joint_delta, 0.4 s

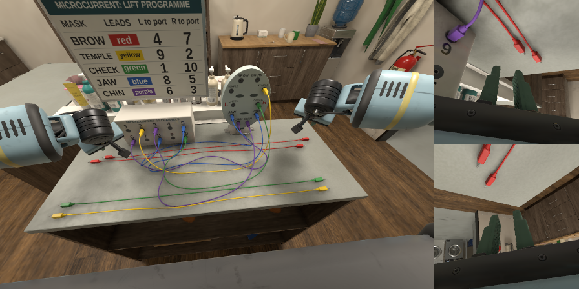R joints 128 54 -117 101 -124 76 -82, 594 -411 123, 47 -44 -77, 69 72 1, 21. L joints 119 50 -112 105 51 -82 106, 575 362 84, 46 44 -77, -70 72 0, 21. Torso joints 455. Base. Camera 163 -8 486, 68 -7 -73, -10 -100 0

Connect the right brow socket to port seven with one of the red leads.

R420456490397490511613500 L458449509384526464574500 B500500500
